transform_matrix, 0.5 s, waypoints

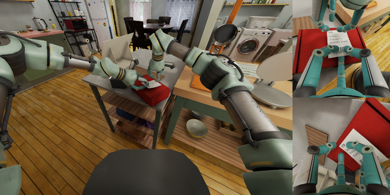R 674 -63 951, 30 -2 -95, -61 76 -21, 30, tips 0 -23 147, 20 12 147, -20 11 147. L 607 7 947, 32 -75 -58, -59 -64 50, 15, tips 0 15 146, 14 -7 146, -13 -8 147. Base. Head 0 42. Camera 111 1 1285, 74 0 -67, 0 -100 0
right matrix: -0.732 -0.613 0.297 0.674 -0.648 0.762 -0.024 -0.063 -0.212 -0.210 -0.955 0.951; gripper: 0.030; thumb: 0.000 -0.023 0.147; index: 0.020 0.012 0.147; middle: -0.020 0.011 0.147
left matrix: 0.744 -0.586 0.322 0.607 -0.177 -0.637 -0.750 0.007 0.645 0.501 -0.577 0.947; gripper: 0.015; thumb: 0.000 0.015 0.146; index: 0.014 -0.007 0.146; middle: -0.013 -0.008 0.147
base: 0.000 0.000 0.000
head: 0.000 0.734

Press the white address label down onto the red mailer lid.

right matrix: -0.733 -0.618 0.285 0.673 -0.650 0.760 -0.024 -0.060 -0.202 -0.203 -0.958 0.934; gripper: 0.031; index: 0.020 0.011 0.147
left index: 0.014 -0.007 0.147; middle: -0.013 -0.008 0.146
